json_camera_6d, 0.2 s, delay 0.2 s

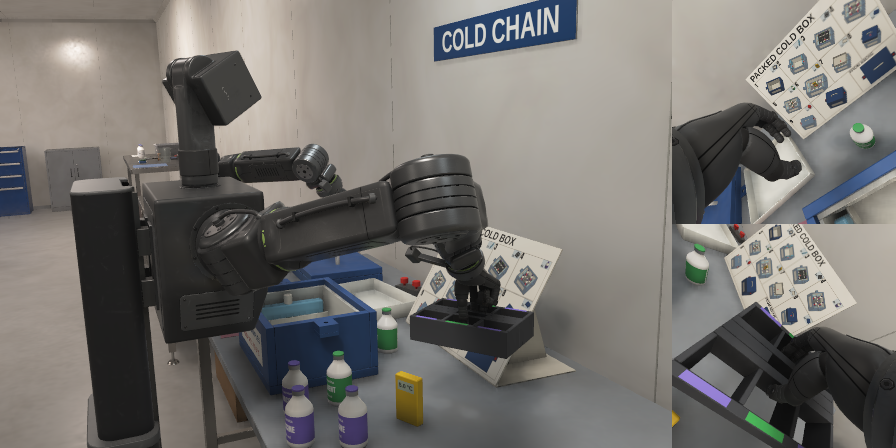R 240 170 1126, 4 98 18, 59 -16 79, 31, tips 13 16 104, 19 60 105, 5 60 105, -8 36 47, -18 35 43. L 44 26 1511, 4 98 18, -94 10 -33, 34, tips 12 -16 104, 20 -62 105, 5 -63 105, -8 -34 55, -18 -33 50. Base. Camera 563, -4 -98 -18
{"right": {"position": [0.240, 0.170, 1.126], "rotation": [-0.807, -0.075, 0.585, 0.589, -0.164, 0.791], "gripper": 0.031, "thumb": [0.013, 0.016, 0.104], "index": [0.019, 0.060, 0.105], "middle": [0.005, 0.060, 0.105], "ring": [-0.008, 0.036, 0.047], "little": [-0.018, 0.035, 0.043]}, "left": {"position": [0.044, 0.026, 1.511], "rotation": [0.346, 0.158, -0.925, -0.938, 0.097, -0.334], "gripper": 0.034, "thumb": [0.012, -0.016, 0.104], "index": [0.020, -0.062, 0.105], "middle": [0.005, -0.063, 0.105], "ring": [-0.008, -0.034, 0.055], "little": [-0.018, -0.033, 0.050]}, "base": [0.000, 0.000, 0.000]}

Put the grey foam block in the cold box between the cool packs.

{"right": {"position": [0.201, 0.151, 1.151], "rotation": [-0.574, -0.129, 0.809, 0.818, -0.131, 0.560], "gripper": 0.016, "thumb": [0.014, 0.036, 0.099], "index": [0.018, 0.050, 0.103], "middle": [0.005, 0.051, 0.102], "ring": [-0.008, 0.036, 0.047], "little": [-0.018, 0.034, 0.044]}, "left": {"position": [0.044, 0.026, 1.511], "rotation": [0.346, 0.158, -0.925, -0.938, 0.097, -0.334], "gripper": 0.034, "thumb": [0.013, -0.016, 0.104], "index": [0.020, -0.062, 0.105], "middle": [0.005, -0.063, 0.105], "ring": [-0.008, -0.034, 0.055], "little": [-0.018, -0.033, 0.050]}, "base": [0.000, 0.000, 0.000]}
